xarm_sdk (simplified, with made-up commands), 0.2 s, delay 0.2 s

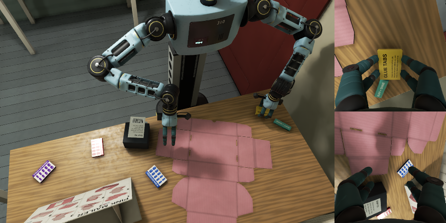R 424 -268 141, 39 -11 -92, 88 -27 40, 75, tips 19 -45 131, 19 45 132, -19 46 132, -19 -46 132. L 379 266 45, -1 0 -100, -84 54 1, 44, tips 19 29 131, 19 -31 131, -19 -30 131, -19 30 131. Base. Camera 854 -403 1140, -48 14 -87, 27 96 0
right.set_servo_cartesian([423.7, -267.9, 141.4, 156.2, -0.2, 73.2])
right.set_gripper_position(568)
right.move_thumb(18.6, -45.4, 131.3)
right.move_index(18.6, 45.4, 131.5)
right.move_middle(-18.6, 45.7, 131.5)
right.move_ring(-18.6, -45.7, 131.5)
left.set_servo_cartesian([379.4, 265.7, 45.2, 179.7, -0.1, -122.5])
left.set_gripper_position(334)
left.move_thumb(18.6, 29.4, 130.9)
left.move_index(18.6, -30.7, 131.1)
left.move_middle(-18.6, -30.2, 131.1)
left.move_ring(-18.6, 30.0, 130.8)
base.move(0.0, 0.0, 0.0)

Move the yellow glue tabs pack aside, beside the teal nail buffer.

right.set_servo_cartesian([424.7, -267.8, 140.8, 156.3, -0.2, 73.2])
right.set_gripper_position(571)
right.move_thumb(18.6, -45.6, 131.3)
right.move_index(18.6, 46.2, 131.5)
right.move_middle(-18.6, 46.1, 131.5)
right.move_ring(-18.6, -46.1, 131.5)
left.set_servo_cartesian([494.8, 295.3, 45.7, 179.8, 0.0, -146.6])
left.set_gripper_position(224)
left.move_thumb(18.6, 19.9, 128.7)
left.move_index(18.6, -13.9, 127.2)
left.move_middle(-18.6, -14.1, 127.3)
left.move_ring(-18.6, 15.4, 127.3)
base.move(0.0, -0.1, 0.0)
